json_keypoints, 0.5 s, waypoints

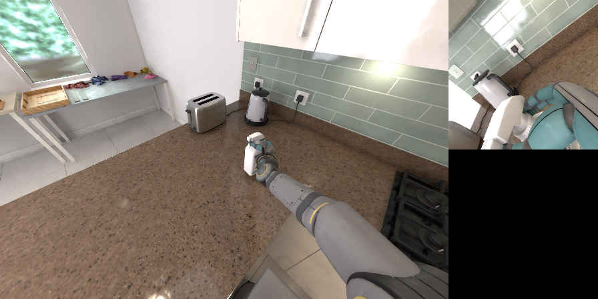R 421 473 222, 22 96 -15, 94 -25 -23, 48, tips 12 10 105, 17 68 105, 3 74 105. Base. Head 46 43. Camera -3 220 619, 51 53 -68, 72 -69 0
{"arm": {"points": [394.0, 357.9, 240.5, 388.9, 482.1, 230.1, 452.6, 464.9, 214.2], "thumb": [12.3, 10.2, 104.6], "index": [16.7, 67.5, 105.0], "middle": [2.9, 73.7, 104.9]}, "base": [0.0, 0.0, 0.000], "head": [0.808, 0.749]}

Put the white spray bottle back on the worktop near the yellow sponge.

{"arm": {"points": [393.8, 357.8, 273.9, 395.7, 480.1, 261.7, 445.3, 466.7, 249.4], "thumb": [14.2, 20.3, 103.7], "index": [17.2, 62.3, 104.5], "middle": [3.2, 68.4, 104.7]}, "base": [0.0, -0.1, 0.000], "head": [0.809, 0.749]}
